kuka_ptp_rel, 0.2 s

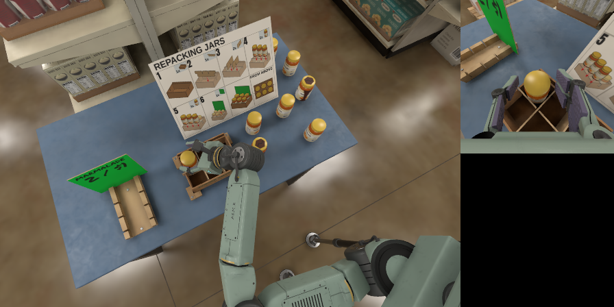R joints -62 98 77 117 125 87 -77, 817 92 111, 69 29 -66, 38 -92 0, 68. Torso joints 591. Base. Camera 563 184 823, 21 -25 -94, -76 -65 0

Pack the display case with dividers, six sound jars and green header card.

PTP_REL {A1 0.10, A2 0.48, A3 -0.70, A4 -0.29, A5 -0.73, A6 0.31, A7 0.31}
